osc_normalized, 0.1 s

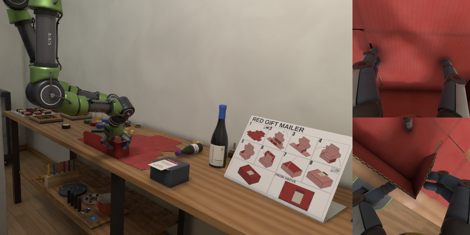R 415 -115 48, 35 15 -93, 72 -68 16, 46, tips 0 -32 129, 12 31 130, -12 31 131. L 505 41 16, 2 1 -100, 1 -100 -1, 126, tips 0 75 146, 12 -74 147, -12 -74 147. Base. Camera -256 -1222 463, 67 72 -19, 74 -67 7

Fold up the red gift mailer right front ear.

[-0.011, 0.069, 0.004, 0.031, 0.010, -0.070, 0.28, 0.000, 0.000, 0.000, 0.000, 0.000, 0.000, 0.000, 0.000, 0.000, 0.000, 0.000, 0.000, 0.000, 0.000, 0.000, -0.85, 0.000, 0.000, 0.000, 0.000, 0.000, 0.000, 0.000, 0.000, 0.000, 0.000, 0.000, 0.000]
